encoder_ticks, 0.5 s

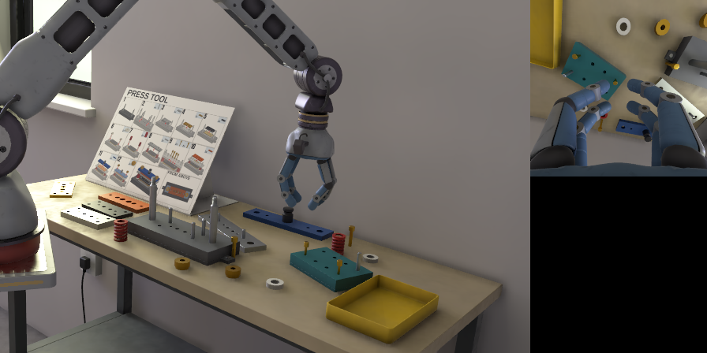R joints 3 34 95 0 51 -142, 873 -30 950, 0 0 -100, -75 66 0, 24, tips 18 -20 146, 18 20 147, -18 20 147, -18 -20 147. Torso joints 395. Camera 324 -1136 1308, 37 89 -25, 93 -36 8
2083,2431,3129,2051,2634,430,24,18,-20,146,18,20,147,-18,20,147,-18,-20,147,395

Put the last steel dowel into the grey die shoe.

2141,2594,2897,2045,2703,550,24,18,-20,146,18,20,147,-18,20,147,-18,-20,146,395
